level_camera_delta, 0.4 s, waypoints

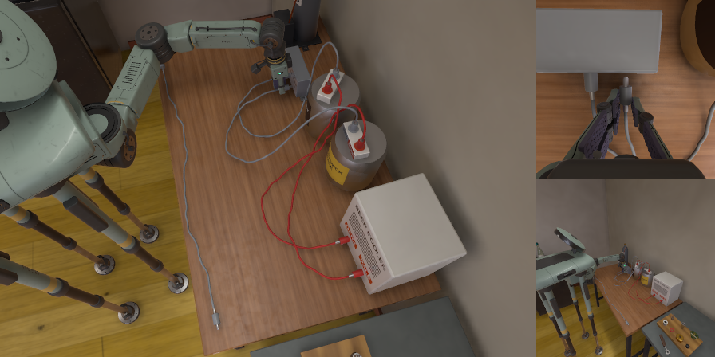R 37 1057 865, 12 99 3, 25 -1 -97, 18. Base. Camera 1100, -1 90 43, 100 1 0

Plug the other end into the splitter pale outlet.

R510500502500499500492 B500500500
